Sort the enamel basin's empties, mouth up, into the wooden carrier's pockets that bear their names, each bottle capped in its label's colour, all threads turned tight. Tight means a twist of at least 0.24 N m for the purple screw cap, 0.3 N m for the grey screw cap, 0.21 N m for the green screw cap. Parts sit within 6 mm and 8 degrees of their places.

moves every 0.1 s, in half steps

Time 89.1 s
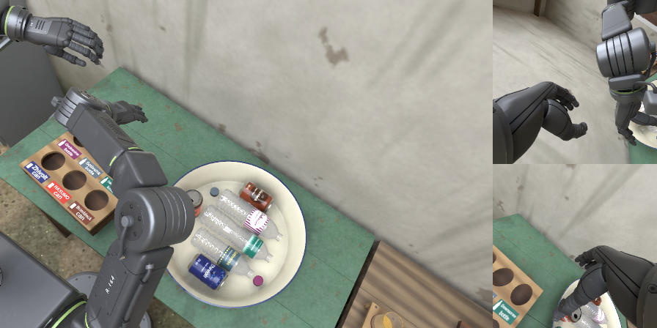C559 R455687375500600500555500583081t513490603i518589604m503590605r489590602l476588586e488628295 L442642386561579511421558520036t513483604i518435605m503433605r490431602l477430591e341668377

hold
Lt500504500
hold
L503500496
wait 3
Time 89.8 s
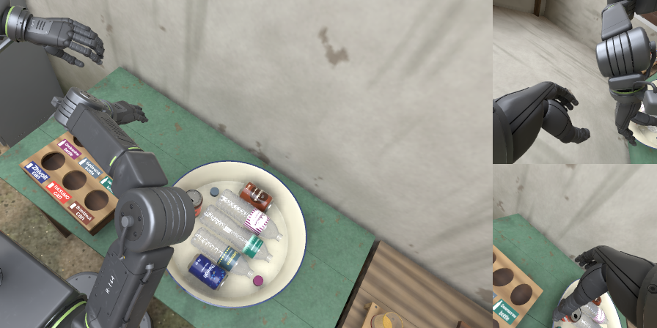C559 R455687375500600500555500583081t513490603i518589604m503590605r489590602l476588586e488628295 L442643386561579511421558520044t512489604i518432605m503432605r490431602l477430591e341668377

L501498496
hold
R501500496500502502500
R501508494499506516500
R502522488497516542500e537512494
R501536482494532576500e567524484
R502544474490552612500e595538473
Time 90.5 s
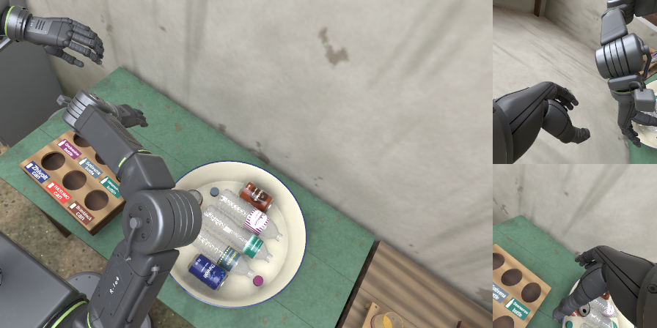C559 R455690374484599499560510580081t513490603i518589604m503590605r489590602l476588586e492629294 L442642386561578511421558520044t512489604i518432605m503432605r490431602l477430591e341668377

R506538473487576648500e626558459
R520524479480604679500e647578442
R548506489470634704500e658600424
R597496501457660720500e659622402
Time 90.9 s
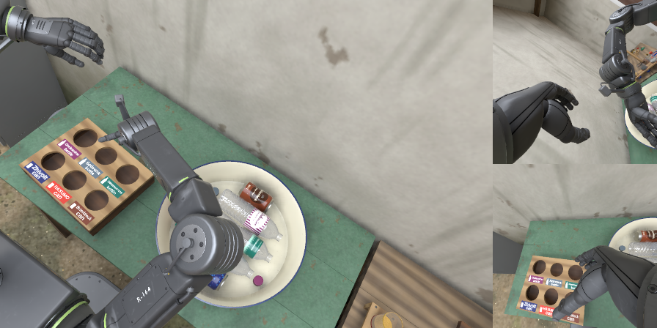C559 R454693372418555518556568548081t513490603i518589604m503590605r489590602l476588586e512639287 L442642386561578511421558520044t512489604i518432605m503432605r490431602l477430591e341668377

R661506507443680732500e649638380
R725536499433694734500
R774588472425700731500
R789646428421698718500
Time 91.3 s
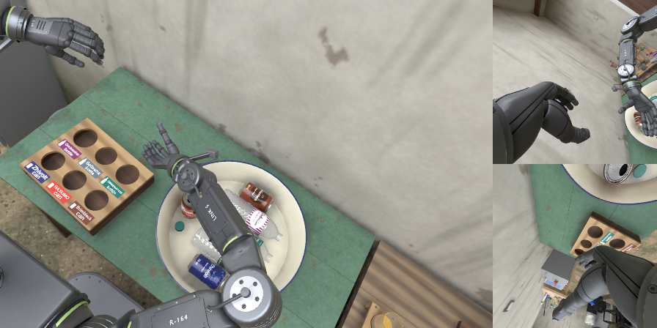C559 R482693375457479588464593505081t513490603i518589604m503590605r489590602l476588586e532659267 L442643386561579511421558520044t512489604i518432605m503432605r490431602l477430591e341668377

R770694381422690700500
R724716341426674675500
R665710324434654648500
R608680331443626615500
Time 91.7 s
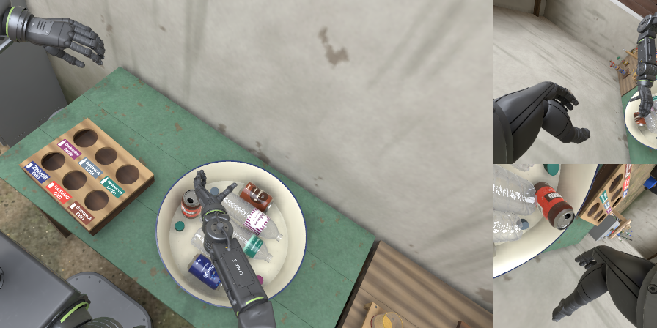C559 R523724355552524582416533544081t513490603i518589604m503590605r489590602l476588586e538677243 L442642385561579511421558521044t512489604i518432605m503432605r490431602l477430591e341668377

R562636362457594582500
R531586408472558550500
hold
R501516480
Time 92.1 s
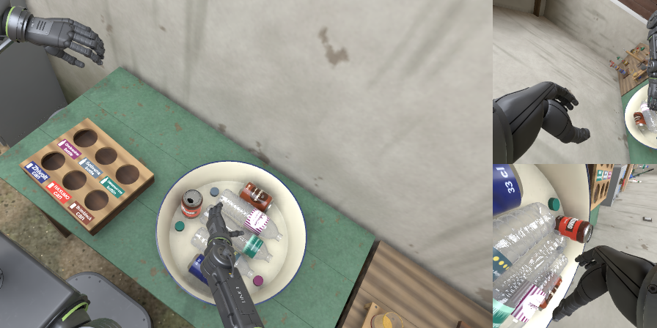C559 R531743337564558550432515571081t513490603i518589604m503590605r489590602l476588586e537683233 L442642385561579511421558521044t512489604i518432605m503432605r490431602l477430591e341668377

hold
hold
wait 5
R498496498
hold
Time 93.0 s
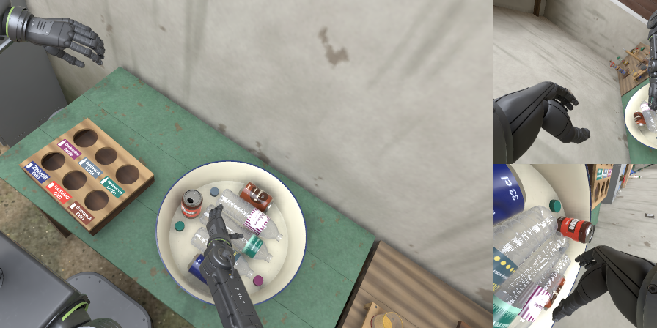C559 R531743336564559548432515572081t513490603i518589604m503590605r489590602l476588586e537683233 L442642385561579511421558521044t512489604i518432605m503432605r490431602l477430591e341668377

hold
hold
R486470510t500502501i500498501m500498500r500498500l500499501e501502506
R472444522500496502500t500504501m500499500r500496500l500497502e502498512
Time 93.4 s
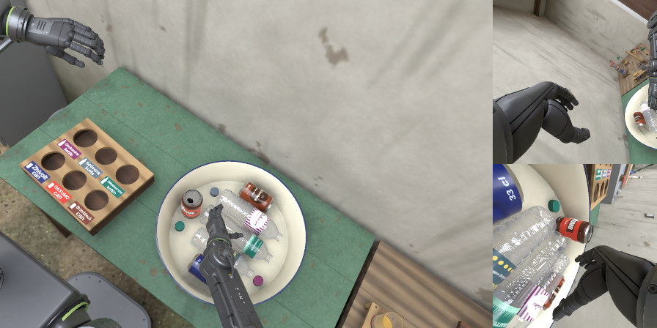C559 R531742336564559548432515572081t513491604i518588605m503589605r490589602l476587586e537683233 L442643385561579511421558520044t512489604i518432605m503432605r490431602l477430591e341668377

R449432541499482508500t500513503i500493502m500496501e506484525
R427436553500468514500t500503501i500499501m500499500l500499501
R406454558501458516500t500498500i500499500m500498500
R391472552505452519500i500501500
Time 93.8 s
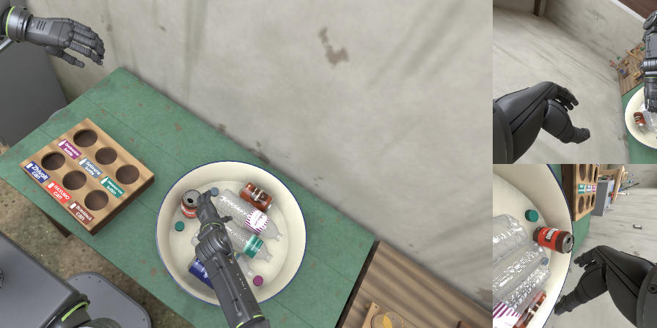C559 R520733345553563557421511561078t513495605i518583606m503586605r490586602l476585588e538680238 L442642385561579511421558521044t512489604i518432605m503432605r490431602l477430591e341668377

R381496538507450517500
R383518526508452515500
R410542520506462511500
R444554520505472509500
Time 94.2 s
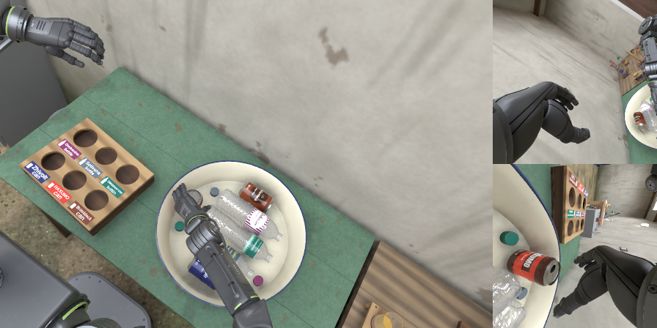C559 R503736350533564569409503541080t513493604i518585606m503586605r490586602l476585588e539679247 L442642385561579511421558521044t512489604i518432605m503432605r490431602l477430591e341668377

R473548516
hold
hold
hold
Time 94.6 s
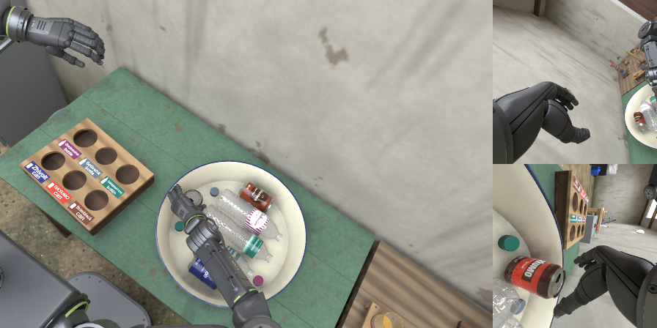C559 R501741352528564571407501537080t513493604i518585606m503586605r490586602l476585588e539682251 L442643385561579511421558520044t512489604i518432605m503432605r490431602l477430591e341668377

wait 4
L498500498
L496500499
hold
hold
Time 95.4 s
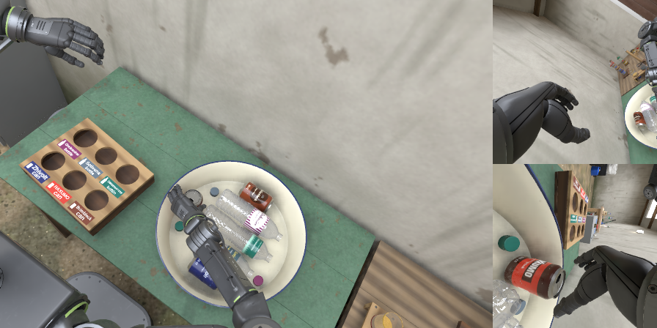C559 R501741352528564571407501537080t513493604i518585606m503586605r490586602l476585588e539682251 L442643386561579511421558520044t512489604i518432605m503432605r490431602l477430591e341668377

L498498498
hold
hold
R505522509502500498500
R509546520
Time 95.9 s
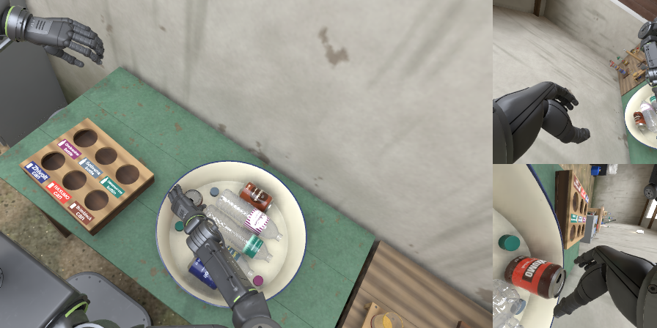C559 R501742353529564571407501537080t513493604i518585606m503586605r490586602l476585588e539682252 L442642386561579511421558520044t512489604i518432605m503432605r490431602l477430591e341668377

R512566526
R512570528
R508560524
R505544517502500500500
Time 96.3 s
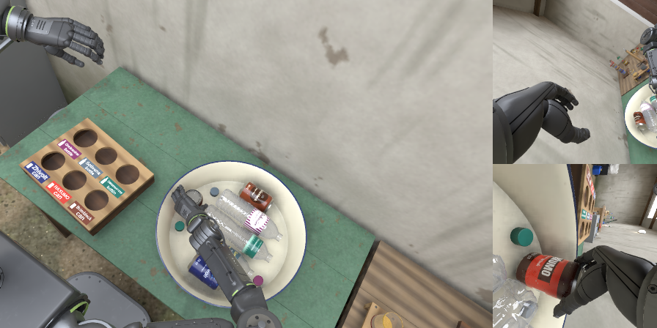C559 R503752357529564572407501537080t513493604i518585606m503586605r490586602l476585588e539689256 L442643386561579511421558520044t512489604i518432605m503432605r490431602l477430591e341668377

R503526509
hold
hold
Rt500503500m500498500r500497500l500497501
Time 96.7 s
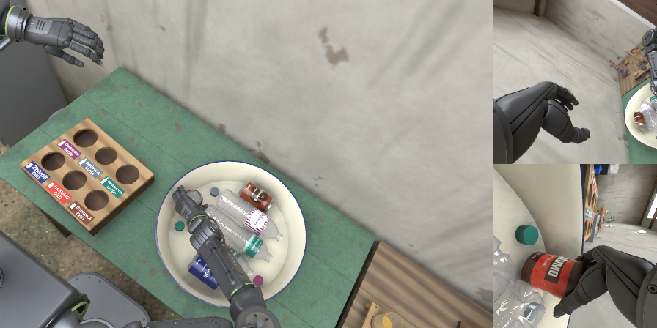C559 R503754358529563572407500537080t513493604i518585606m503586605r490586602l476584588e539693257 L442643386561579511421558521044t512489604i518432605m503432605r490431602l477430591e341668377

Rt500506500i500498500m500496500r500495500l500496502
Ri500498500m500495500r500495500l500495502
Rt500505500i500499499m500495500r500495500l500495502
Rt500505500i500502499m500495500r500495500l500497501
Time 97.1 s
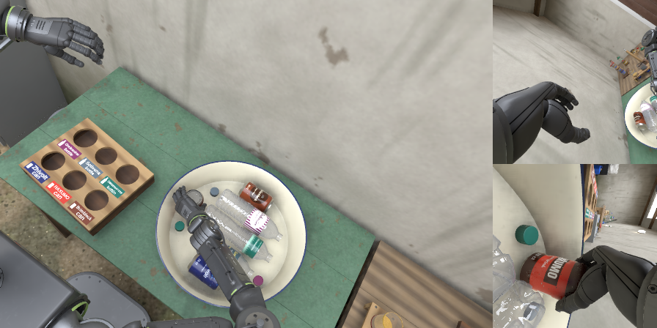C559 R503754358529563572407500537068t513500604i517580607m503580605r490579602l477577591e539693257 L442643386561579511421558520044t512489604i518432605m503432605r490431602l477430591e341668377

Rt500506500m500495500r500495500l500494501
Rt499500500i500507498m500495500r500495500l500493501
Rt500499500m500495500r500495500l500494500
Rm500495500r500495500l500495500
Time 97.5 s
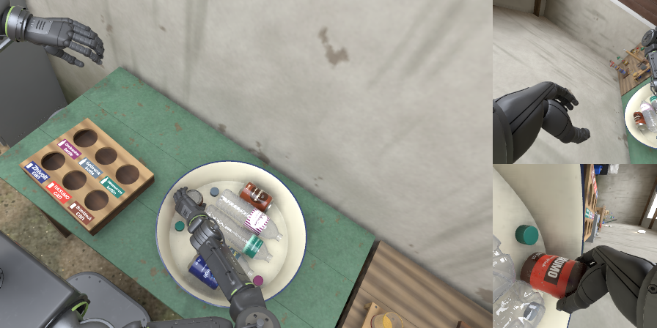C559 R503754358529563572407500537066t513500604i517584606m503574605r490573602l477569592e539693257 L442643386561579511421558520044t512489604i518432605m503432605r490431602l477430591e341668377

Rm500495500r500495500l500495500
Rt500503500m500500499r500503500l500501501
Rt500509501i500499500l500510499
Rt500514501i500497501m500499500
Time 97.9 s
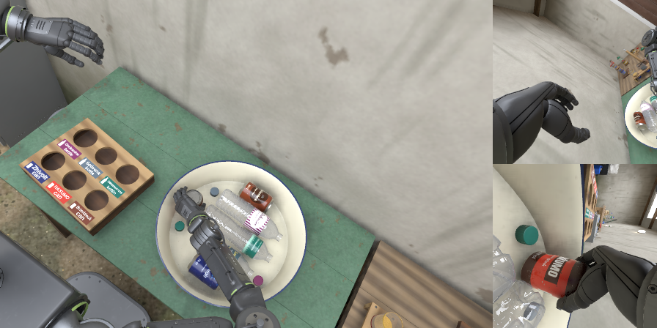C559 R503754358529563572407500537063t513503605i517582606m503575605r490574602l477574592e539693257 L442643386561579511421558520044t512489604i518432605m503432605r490431602l477430591e341668377

Ri500497501m500496500
Rt500510500m500493500l500501500
Rt500508500i500498501
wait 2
R500466500
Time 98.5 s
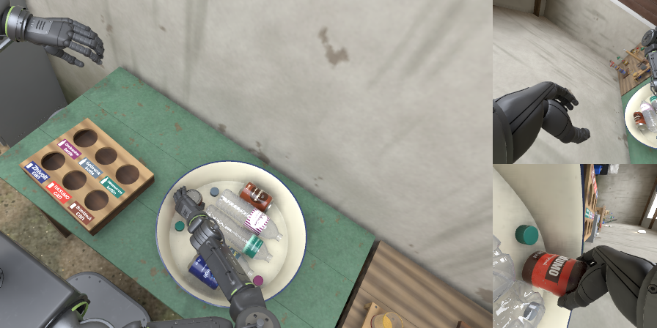C559 R503754358529563572407500537060t513505605i517581607m503575605r490575602l477576591e539693257 L442643386561579511421558520044t512489604i518432605m503432605r490431602l477430591e341668377

R498430500
R494394501500498500500
R482376501
R452382509498494500500
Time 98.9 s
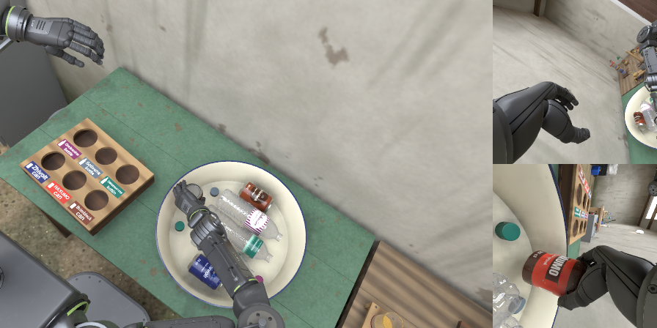C559 R503742358528563572407500536060t513505605i517581607m503575605r490575602l477576591e539681257 L442643386561579511421558520044t512489604i518432605m503432605r490431602l477430591e341668377

R421400514498490500500
R391424521498486500500
R375440525498486500500
R364454525498486500500
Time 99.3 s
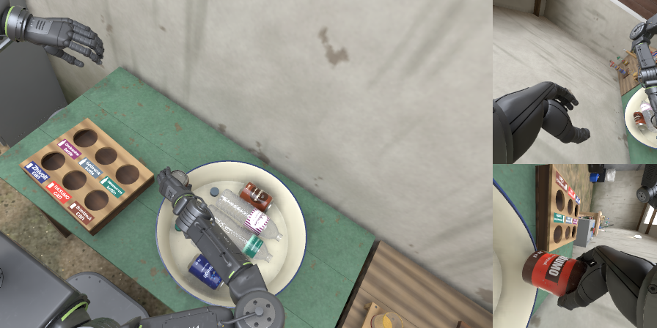C559 R489728361524564573405501531060t513505605i517581607m503575605r490575602l477576591e537672264 L442643386561579511421558520044t512489604i518432605m503432605r490431602l477430591e341668377

R360462525498486500500
R358468524500486502500e468502602
R357472524500486502500
R357476522502486502500
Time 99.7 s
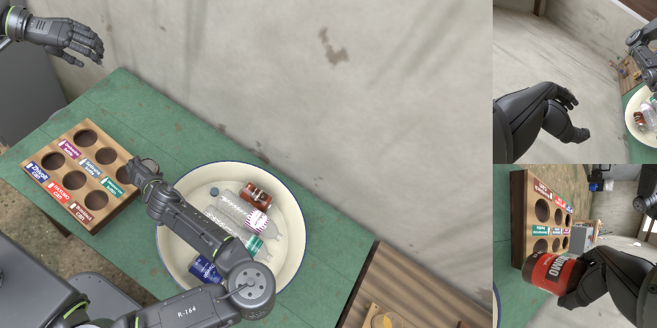C559 R468723366519565574403501524060t513505605i517581607m503575605r490575602l477576591e533672279 L442643386561579511421558520044t512489604i518432605m503432605r490431602l477430591e341668377

R355480518502488500500
R356486516502488500500
R354490513502488500500
R352494511502488500500
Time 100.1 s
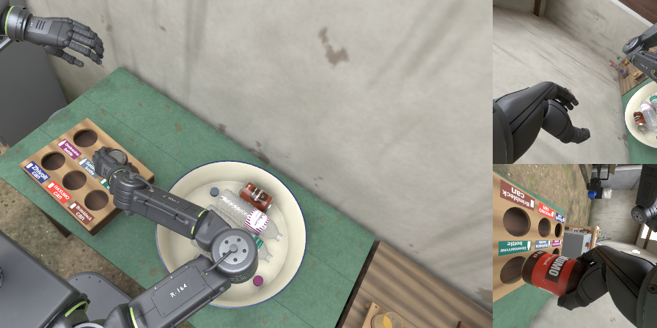C559 R446721369515565575402502518060t513505605i517581607m503575605r490575602l477576591e524674296 L442643386561579511421558520044t512489604i518432605m503432605r490431602l477430591e341668377

R353498509502490500500
R353504507504492501500
R359516506504494501500e397530591
R378540505504494501500e407544574
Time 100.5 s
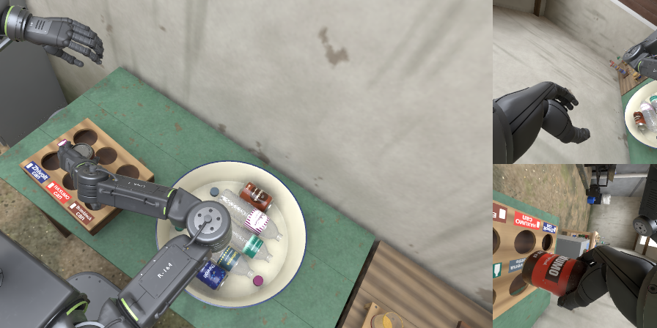C559 R424722372512564576401502514060t513505605i517581607m503575605r490575602l477576591e510678311 L442643386561579511421558520044t512489604i518432605m503432605r490431602l477430591e341668377

R404564503e424564557
R441580501e448574534
R470580499e471570518
R488558496e487552506
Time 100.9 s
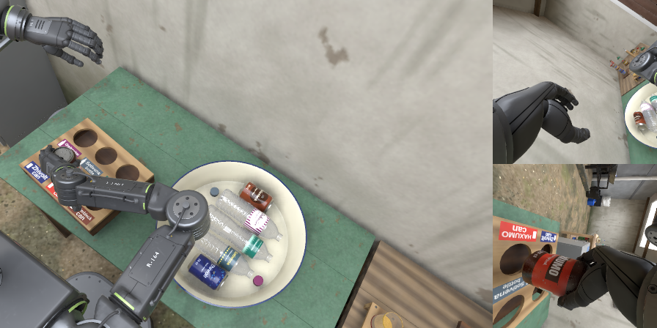C559 R411732373510563577401502512060t513505605i517581607m503575605r490575602l477576591e501687319 L442643386561579511421558520044t512489604i518432605m503432605r490431602l477430591e341668377

R497534495
Rt499509499m501492499
hold
hold
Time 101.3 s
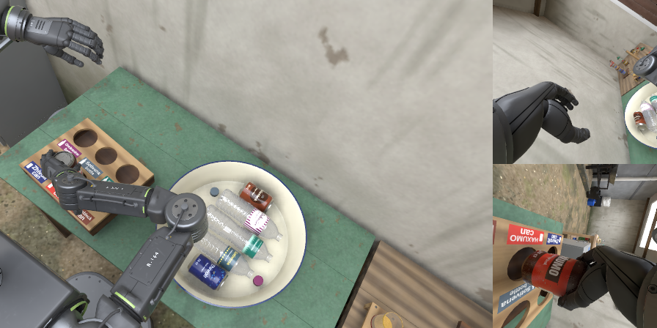C559 R411736372510563577401501512060t512505605i517581607m504575605r490575602l477576591e500691319 L442643386561579511421558520044t512489604i518432605m503432605r490431602l477430591e341668377

Rt499510500i500498500m500491500r500498500l500499500
hold
hold
R503498496
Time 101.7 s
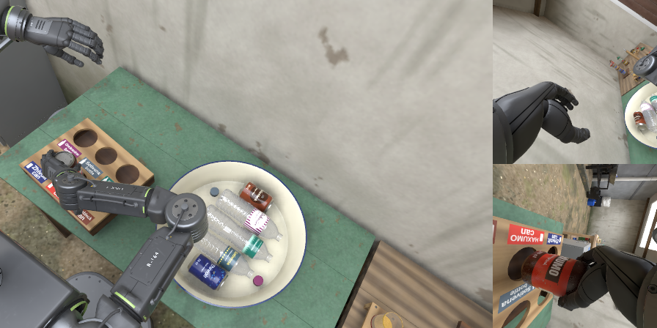C559 R411736372510563577401501512059t512505605i517579607m503575606r490574602l477575591e500691319 L442643386561579511421558520044t512489604i518432605m503432605r490431602l477430591e341668377

hold
hold
hold
hold
R503508496
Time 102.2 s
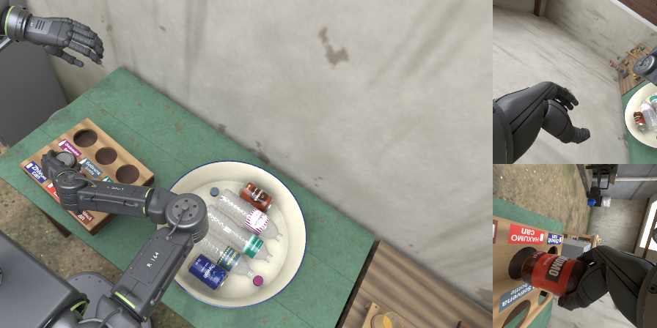C559 R411736372510563577401501512059t512505605i517579607m503575606r490574602l477575591e500691319 L442643386561579511421558520044t512489604i518432605m503432605r490431602l477430591e341668377

R503520496502500502500
R503534496
R503544496
R501552496502500502500
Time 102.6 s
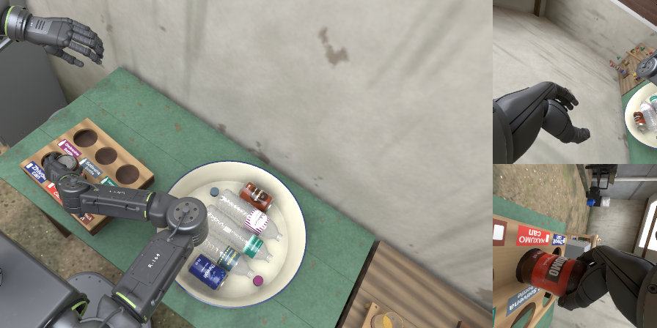C559 R411741372509563577401500512059t512505605i517579607m503575606r490574602l477575591e501695318 L442643386561579511421558520044t512489604i518432605m503432605r490431602l477430591e341668377

R501558496
R501558496
R500550498
R500536498
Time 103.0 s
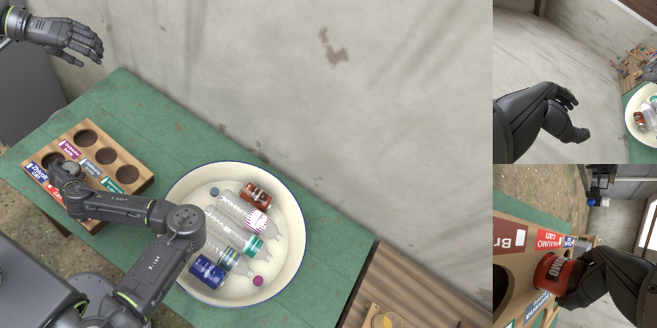C559 R411750372509563577401500512059t512505605i517579607m503575606r490574602l477575591e500703317 L442643386561579511421558520044t512489604i518432605m503432605r490431602l477430591e341668377

R500524498
hold
hold
hold
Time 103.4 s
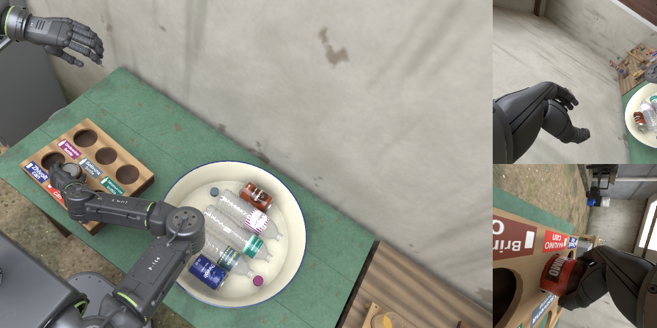C559 R411752372509563578401500512059t512505605i517579607m503575606r490574602l477575591e500706316 L442643386561579511421558520044t512489604i518432605m503432605r490431602l477430591e341668377

hold
Rt500507500i500499500m500494499l500499500
Rt500502500m500498500l500499500
Rt500499500i500501500m500501500r500501500l500501500
Rt500499500i500502500m500501500r500502500
Rt500498500i500503500m500502500r500503500
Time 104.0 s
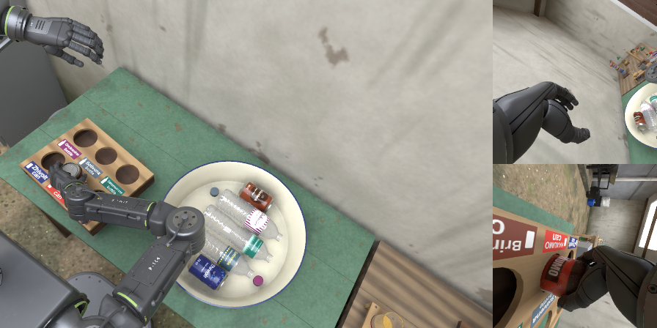C559 R411752372509563577401500512062t512504605i517580607m503576606r490574602l476576591e500706316 L442643386561579511421558520044t512489604i518432605m503432605r490431602l477430591e341668377

Rt500498500i500503500m500502500r500503500l500502499
Rt500494500i500504499m500506500r500506500l500506498
Rt500493500i500504499r500507500l500507497
Ri500505499
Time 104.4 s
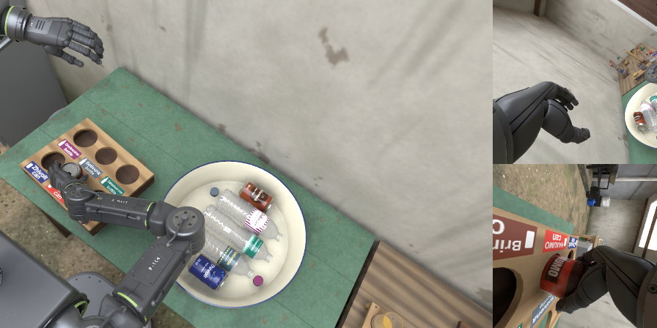C559 R411752372509563577401500512073t512498605i517584606m503581606r489581602l476581589e500706316 L442643386561579511421558520044t512489604i518432605m503432605r490431602l477430591e341668377

hold
R501494494i500501500r500501500
R499468480i500499500
R498436463498502502500t500498500i500501500m500503500r500503500l500502499
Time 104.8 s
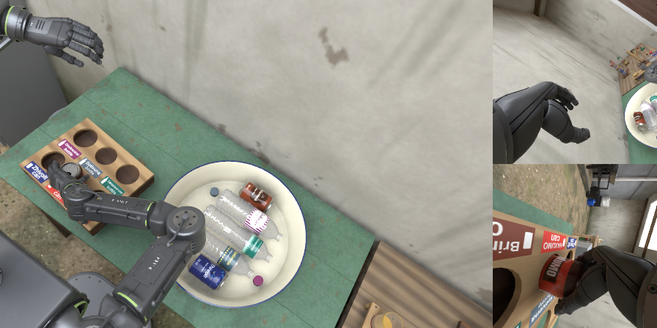C559 R411750371509563578401500512076t512495605i517585605m503583606r489583602l476583588e500705316 L442643386561579511421558520044t512489604i518432605m503432605r490431602l477430591e341668377

R502402452493506507500i501500500e520440503
R510384449488512514500i500501500e527430498
R533396455482520524500i500499500
R559420463477524529500
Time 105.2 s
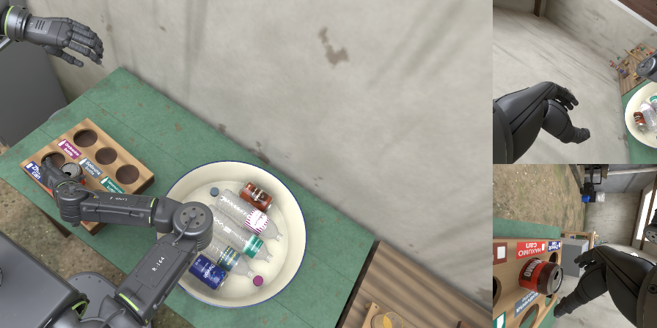C559 R413735364509568573402493519079t512493604i518585605m503585606r489586602l476585587e504696316 L442643386561578511421558520044t512489604i518432605m503432605r490431602l477430591e341668377

R579450472473528532500
R591468478473530532500
R594480482473532532500
R596484483473534532500
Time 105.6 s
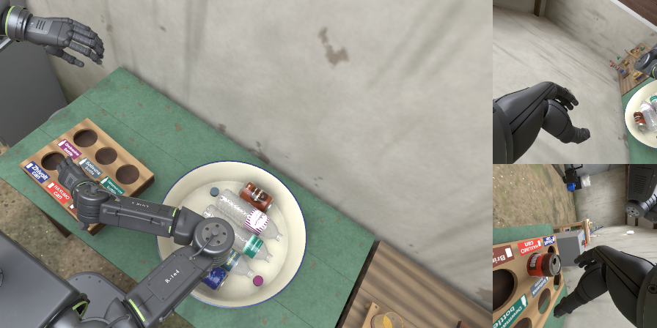C559 R427730360507579561408480535079t512493604i518585605m503585606r489586602l476585587e515696307 L442643386561579511421558520044t512489604i518432605m503432605r490431602l477430591e341668377

R598488485473534532500
R598492483473534530500e566500417
R600494485473534530500e560494416
R600496483473534530500
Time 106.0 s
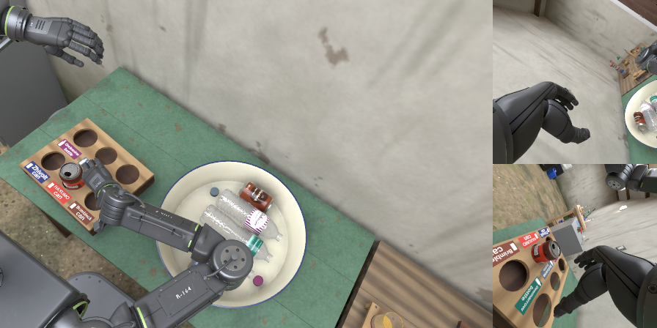C559 R441729358502588548420473554079t512493604i518585605m503585606r489586602l476585587e526696294 L442643386561578511421558520044t512489604i518432605m503432605r490431602l477430591e341668377

R600496481473536530500
R602498480473536528500
R603500478475538528500
R601502473476538527500
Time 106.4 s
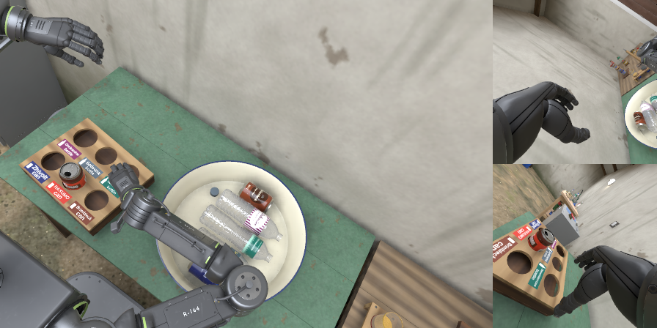C559 R456729355496593536437470572079t512493604i518585605m503585606r489586602l476585587e533696280 L442643386561579511421558520044t512489604i518432605m503432605r490431602l477430591e341668377

R600504469476538527500
R601504465476538527500
R599504461478538527500
R598506459478540527500e518488398
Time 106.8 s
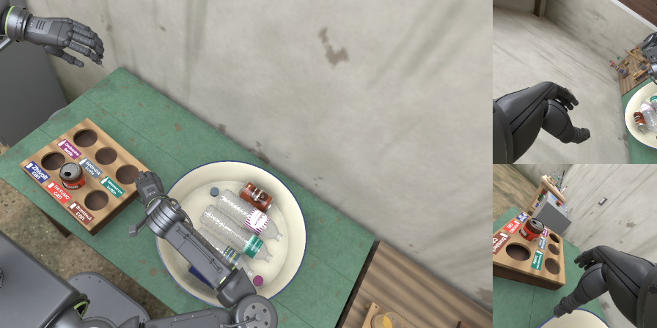C559 R471730349489596526457472586079t512493604i518585605m503585606r489586602l476585587e537695265 L442643386561579511421558520044t512489604i518432605m503432605r490431602l477430591e341668377

R596508454478540527500e512482401
R597508450478542527500
R596510446480542527500
R592512442480542527500
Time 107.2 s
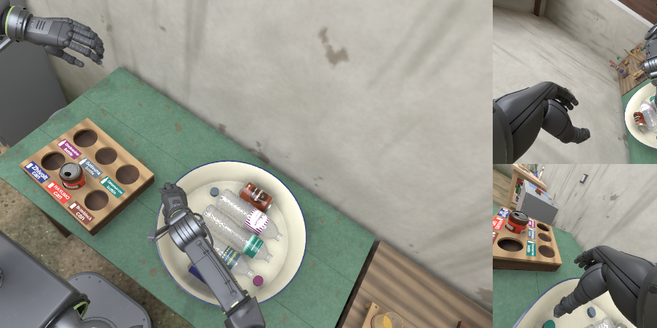C559 R486731342479596518481478596079t512493604i518585605m503585606r489586602l476585587e539693249 L442643386561579511421558520044t512489604i518432605m503432605r490431602l477430591e341668377

R591512437481542527500
R589514435482542525500
R586514431482542525500
R584518428484542526500
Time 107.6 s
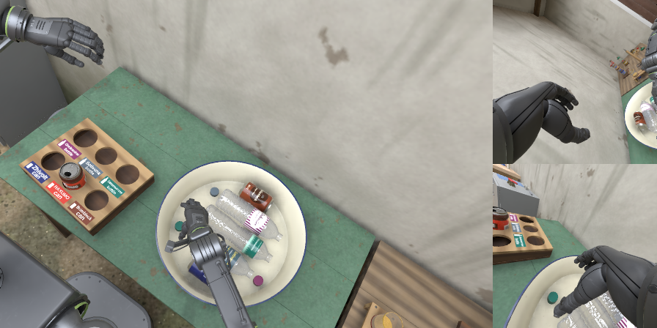C559 R499734332469594515505486599079t512493604i518585605m503585606r489586602l476585587e537691233 L442643386561579511421558521044t512489604i518432605m503432605r490431602l477430591e341668377

R583518426483542528500
R581518424485542528500
R581520422485542528500
R581522422487542528500
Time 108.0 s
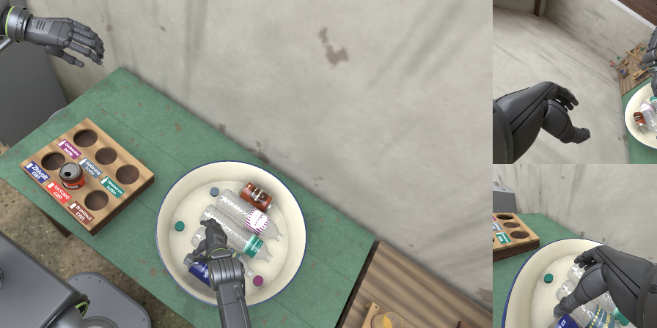C559 R511736320459590516528496596079t512493604i518585605m503585606r489586602l476585587e531689218 L442643386561579511421558521044t512489604i518432605m503432605r490431602l477430591e341668377

R581526420487544528500
R580532419489542529500
R577550421490540525500
R568568426493534521500
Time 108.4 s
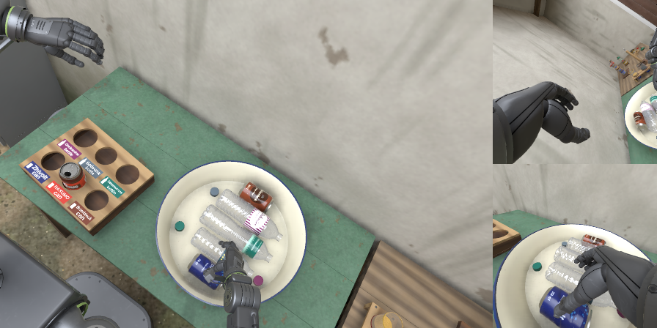C559 R523742309450584522548506587079t512493604i518585605m503585606r489586602l476585587e525686208 L442642385561579511421558521044t512489604i518432605m503432605r490431602l477430591e341668377

R547580445496524515500
R524580463
R509560481
hold
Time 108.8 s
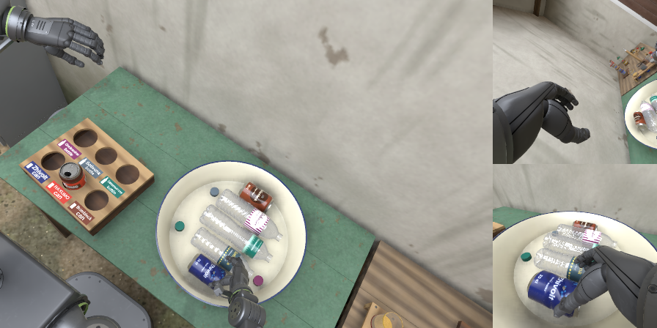C559 R527753303447581525555510583079t512493604i518585605m503585606r489586602l476585587e524685206 L442643386561579511421558520044t512489604i518432605m503432605r490431602l477430591e341668377

R499514496
hold
hold
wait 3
R496500499
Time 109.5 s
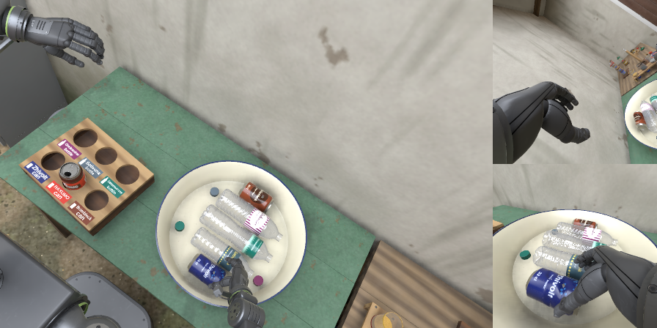C559 R527754303447581525555510583079t512493604i518585605m503585606r489586602l476585587e524685206 L442643386561579511421558521044t512489604i518432605m503432605r490431602l477430591e341668377

R496500501
hold
hold
R498498500
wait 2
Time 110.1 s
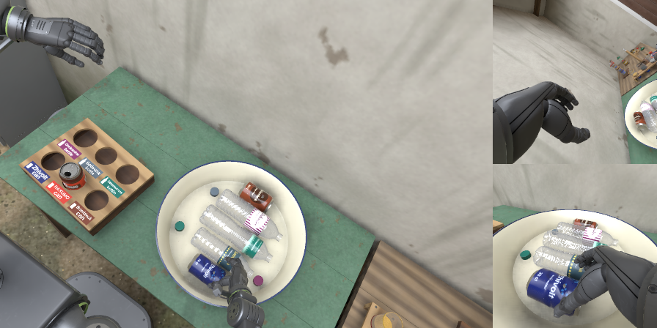C559 R527754303447581525555510583079t512493604i518585605m503585606r489586602l476585587e524685206 L442643386561579511421558521044t512489604i518432605m503432605r490431602l477430591e341668377

R496520497500502500500
R492542497
R493562495
R493566495
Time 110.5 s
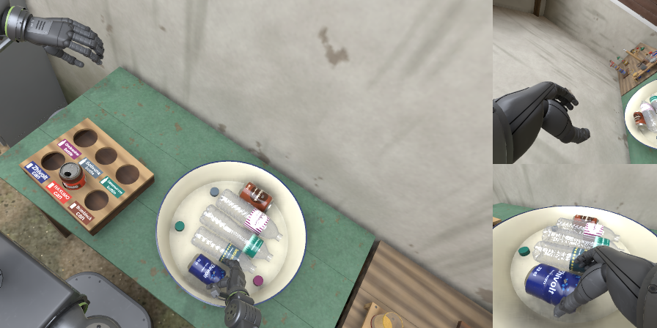C559 R526760303447581525555510583079t512493604i518585605m503585606r490586602l476585587e525686208 L442642385561579511421558521044t512489604i518432605m503432605r490431602l477430591e341668377

R495560495
R495548495
R497534495m500500499
R497522495
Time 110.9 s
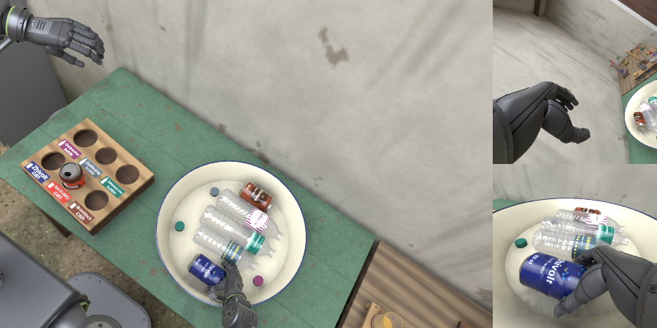C559 R526768302447581525555510583079t512493604i518585605m503585605r490586602l476585587e527689211 L442643386561579511421558521044t512489604i518432605m503432605r490431602l477430591e341668377

hold
hold
hold
Rt500503500i500497500m500496500r500498500l500501499
